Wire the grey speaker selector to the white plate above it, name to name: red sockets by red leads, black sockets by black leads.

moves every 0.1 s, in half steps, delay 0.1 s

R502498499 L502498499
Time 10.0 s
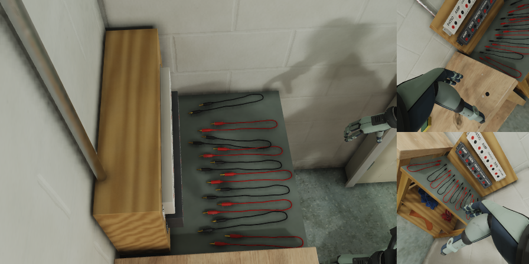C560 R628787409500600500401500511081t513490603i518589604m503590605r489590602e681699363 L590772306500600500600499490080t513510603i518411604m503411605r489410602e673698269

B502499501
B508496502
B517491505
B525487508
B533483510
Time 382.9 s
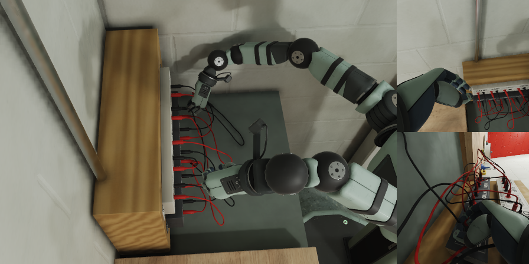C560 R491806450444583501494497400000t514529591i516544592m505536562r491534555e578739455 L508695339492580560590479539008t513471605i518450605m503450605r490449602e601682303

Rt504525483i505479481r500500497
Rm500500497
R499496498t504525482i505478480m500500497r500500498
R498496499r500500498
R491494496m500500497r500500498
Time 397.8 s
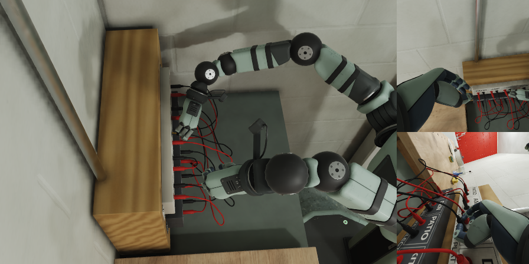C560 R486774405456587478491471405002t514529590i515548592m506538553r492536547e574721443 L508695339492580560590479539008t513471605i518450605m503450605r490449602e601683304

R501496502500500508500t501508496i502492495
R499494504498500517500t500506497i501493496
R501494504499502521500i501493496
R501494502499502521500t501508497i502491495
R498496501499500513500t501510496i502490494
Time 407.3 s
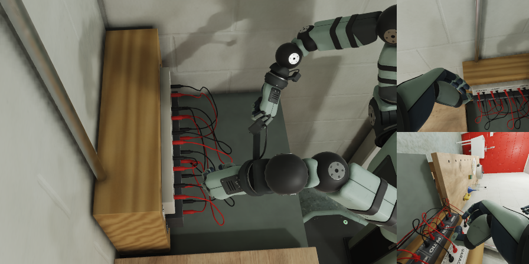C560 R538754408443582497505500400011t514523590i514556592m505537562r492534555e614676422 L508695339492580560590479539008t513471605i518450605m503450605r490449602e601683304

R502500499
hold
hold
hold
hold
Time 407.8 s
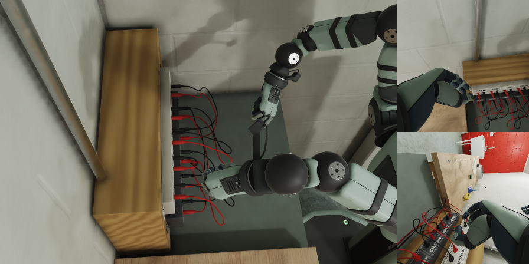C560 R537754409443582497505500400011t514523590i514556592m505537562r492534555e614676422 L508695339492580560590479539008t513471605i518450605m503450605r490449602e601683304

hold
hold
hold
hold
hold
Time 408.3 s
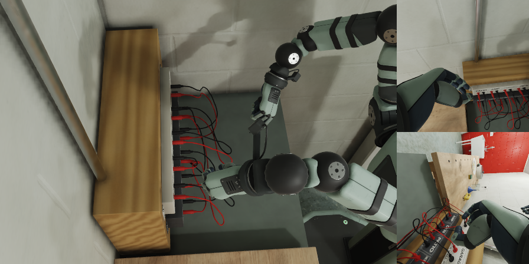C560 R537754409443582497505500400011t514523590i514556592m505537562r492534555e614676422 L508695339492580560590479539008t513471605i518450605m503450605r490449602e601683304

done
